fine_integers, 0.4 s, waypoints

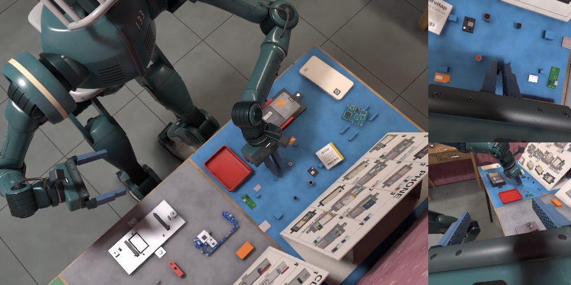R 287 -232 201, 35 88 -32, 94 -30 18, 110. L 539 92 24, 55 -2 -84, -6 -100 -1, 12. Base. Camera 791 -321 1400, -29 24 -93, 73 68 -5
28742,-23207,20078,-16724,-13982,-13692,11000,53917,9186,2447,30018,-893,8933,1182,0,0,0

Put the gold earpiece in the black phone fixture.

28757,-23210,20058,-16723,-13982,-13692,11000,53966,9241,1736,29990,-1023,8926,1182,0,0,0
